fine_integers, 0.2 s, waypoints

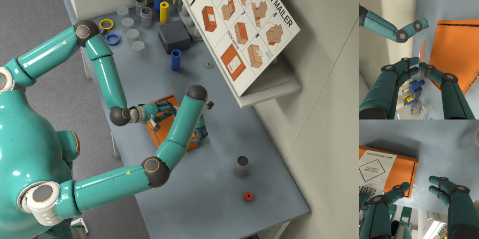R 590 -108 167, 0 -1 -100, 26 -97 1, 39, tips 0 -28 145, 12 28 147, -12 28 147. L 550 -3 184, 84 7 -53, -53 -4 -84, 0, tips 0 7 144, 12 -8 146, -12 -6 146. Base. Camera 117 -855 1662, 26 46 -85, 90 -43 4
59014,-10774,16715,31041,4126,-84,3892,0,-2832,14511,1151,2773,14652,-1152,2766,14667,54977,-331,18358,-16642,15342,-8430,0,0,748,14400,1152,-755,14581,-1151,-645,14573,0,0,0

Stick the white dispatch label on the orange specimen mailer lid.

59007,-10788,16695,31045,4126,-95,3953,0,-2864,14517,1151,2809,14660,-1152,2802,14675,53618,-303,16858,-16622,15356,-8430,21,0,427,14241,1152,-607,14523,-1152,-465,14498,-7,-12,-1
